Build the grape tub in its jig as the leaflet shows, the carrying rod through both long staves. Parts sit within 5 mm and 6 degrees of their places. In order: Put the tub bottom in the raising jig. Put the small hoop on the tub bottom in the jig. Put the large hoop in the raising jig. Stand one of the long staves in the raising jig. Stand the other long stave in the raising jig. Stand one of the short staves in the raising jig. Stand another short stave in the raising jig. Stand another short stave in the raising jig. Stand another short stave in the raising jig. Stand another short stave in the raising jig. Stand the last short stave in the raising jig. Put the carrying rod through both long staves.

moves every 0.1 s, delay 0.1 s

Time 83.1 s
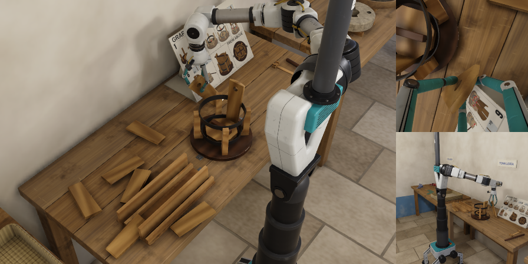C544 R505821644505600503441500581013t500485699i510507698m490507699e585728621

R523476517501500498500
R515478510
R508481505501500499500
R503486501501500499500
Ri499499500m502497499
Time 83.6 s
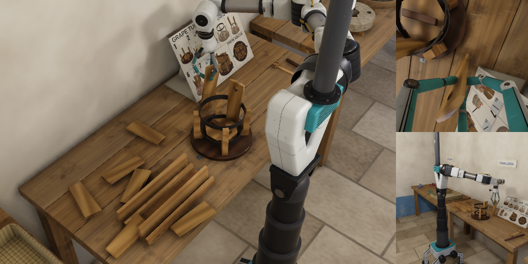C544 R510814648506600504441500580013t500484699i510507698m491507698e590724623

R500495498
hold
hold
hold
Rt500506499i497498499m504497498
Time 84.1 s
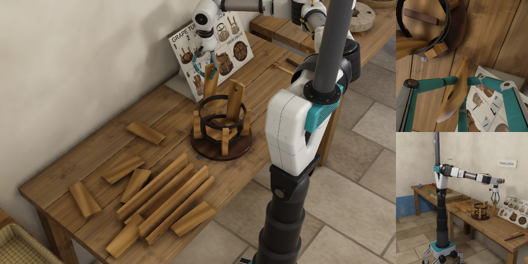C544 R510813648506600504441500581013t500485699i509507698m491507698e590723623

R500497498t500511497i489494496m512493495
R500491498t500518493i481489491m520488490
R500481498500501500500t500519493i483488492m518486491
R500467498500506500500t500520493i485487493m516486492
R500455496500513500500m516485492
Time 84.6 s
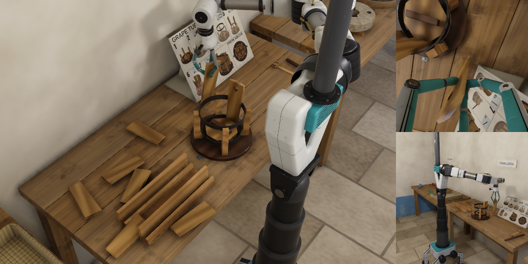C544 R510807648506600504443500582007t500487699i505507697m496507697e591722623

R500448494499525499500
R500447491499537499500i485487492
R500450490499549498500
R499453488498556498500m515484492
R499454488498560498500
